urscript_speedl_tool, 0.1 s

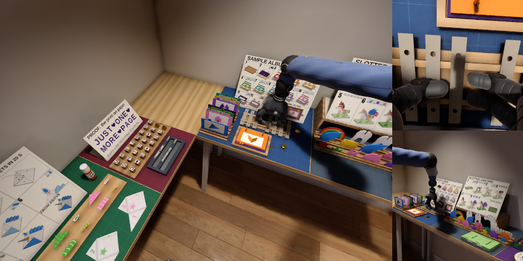R 412 789 742, 0 100 -1, -91 0 41, 26, tips 0 -24 158, 15 23 160, -15 24 160. Base. Camera 1589, 0 75 66, 100 0 0

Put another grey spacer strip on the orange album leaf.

speedl(in_tool([0.001, -0.003, 0.005, 0.00, 0.00, 0.00]), a=5)
rq_move(216)
set_thumb([0.000, 0.023, 0.005])
set_index([0.000, -0.024, 0.000])
set_middle([0.000, -0.027, -0.001])
set_base([0.000, 0.000, 0.00])
